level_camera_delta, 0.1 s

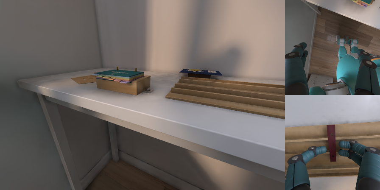R 376 69 114, 0 100 -1, -89 0 46, 28, tips 0 -23 130, 12 22 130, -12 22 130. L -210 -112 125, 0 100 0, 98 0 -22, 126, tips 0 75 145, 12 -74 147, -12 -74 147. Base. Camera 92, 0 35 94, 100 0 0

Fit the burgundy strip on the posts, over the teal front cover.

R500506500500500500501t500500500i500500500m500500500 L500500500 B500500500
